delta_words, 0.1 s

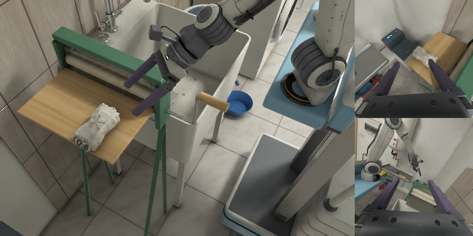R 226 393 964, -34 7 -94, -90 -32 30, 80. L -83 560 468, -71 66 -25, -29 5 96, 80. Camera 1185, 3 81 59, 100 -3 0

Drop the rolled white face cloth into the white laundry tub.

R right 0 L left 26 down 16 away 13 ccw 8
